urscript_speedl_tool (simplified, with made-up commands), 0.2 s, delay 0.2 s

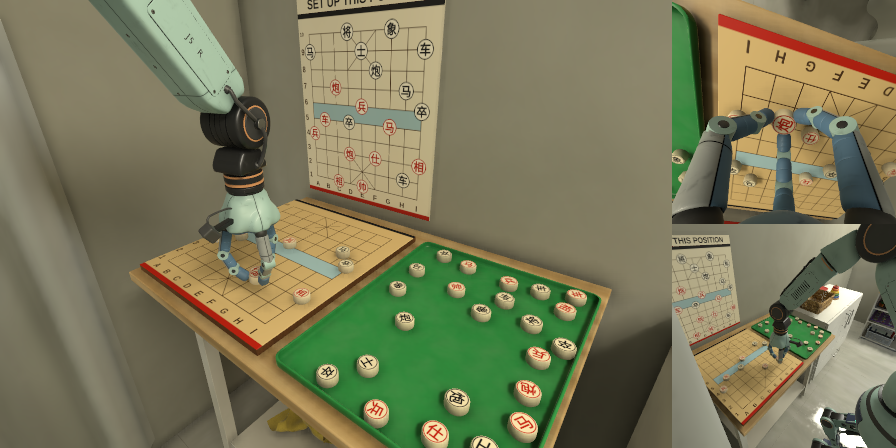R -148 348 554, 0 100 0, -57 0 82, 26, tips 0 -21 147, 19 10 146, -17 10 147. Base. Camera 413, -2 43 90, 100 4 0

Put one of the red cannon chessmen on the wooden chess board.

speedl(in_tool([-0.027, 0.097, 0.000, 0.03, -0.03, -1.18]), a=5)
rq_move(235)
set_thumb([0.000, 0.000, 0.000])
set_index([0.000, 0.000, 0.000])
set_middle([0.000, 0.000, 0.000])
set_base([0.000, 0.000, 0.00])
